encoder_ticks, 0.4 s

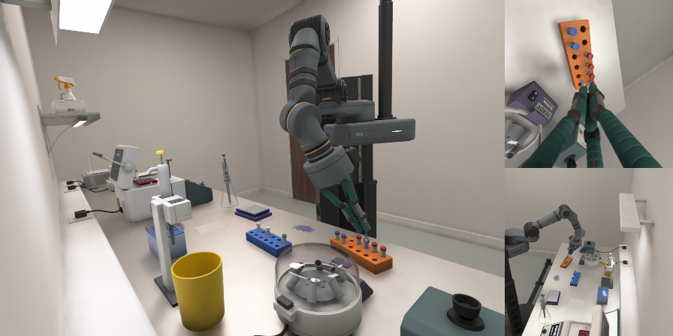R joints 53 -28 57 100 28 48 -131, 505 -151 103, 2 46 -89, -86 46 22, 5. Torso joints 865. Base. Camera 1089 -376 364, -98 -4 -17, -3 100 -8
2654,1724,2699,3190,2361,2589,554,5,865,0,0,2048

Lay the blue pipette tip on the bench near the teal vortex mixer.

2576,1697,2609,3272,2292,2454,783,0,865,0,0,2048
